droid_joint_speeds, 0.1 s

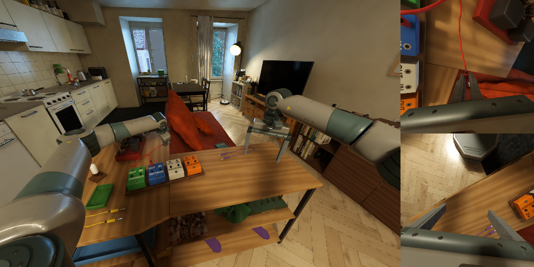R joints 96 10 -82 70 -88 99 -121, 697 -4 252, 1 1 -100, -2 100 1, 128. L joints 81 61 -85 78 63 -71 -3, 736 599 116, 37 27 -89, 34 85 40, 12. Torso joints 672. Base. Head 25 29. Camera 138 42 643, 78 37 -50, 43 -90 0

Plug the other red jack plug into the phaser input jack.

[0.00, 0.00, 0.00, 0.00, 0.00, 0.00, 0.00, 0.00, 0.11, -0.17, -0.16, 0.26, -0.36, -0.26, -0.34, 1.00, 0.000, 0.000, 0.000, 0.00, 0.00, 0.00]
